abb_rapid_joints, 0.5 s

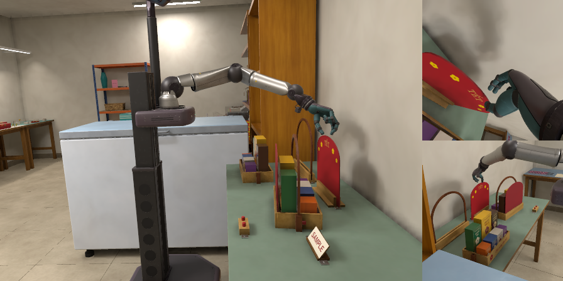R joints -21 80 -63 62 69 22 -50, 779 -164 304, 4 -57 -82, 100 4 2, 27, tips 15 26 124, 24 68 125, 7 68 125, -10 40 66, -21 39 60. Torso joints 894. Base. Camera 386 -1546 523, -9 98 -17, 100 8 -5
MoveAbsJ [-21.3,79.8,-63.0,62.0,68.6,21.8,-49.7], vmax, fine, tool0;
g_MoveTo 27.2;
Set_thumb [15.4,25.7,124.3];
Set_index [23.7,67.9,125.3];
Set_middle [6.6,67.9,125.0];
Set_ring [-9.6,40.1,66.4];
Set_little [-21.3,39.0,60.1];
Set_torso [893.5];
Set_base [0.0,0.0,0.0];

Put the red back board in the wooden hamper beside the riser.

MoveAbsJ [-19.5,82.9,-61.3,60.4,70.9,19.2,-51.1], vmax, fine, tool0;
g_MoveTo 17.4;
Set_thumb [15.4,30.7,124.3];
Set_index [23.7,62.9,125.3];
Set_middle [6.6,62.9,125.0];
Set_ring [-9.5,40.3,66.0];
Set_little [-20.7,38.8,59.5];
Set_base [0.0,0.1,0.0];
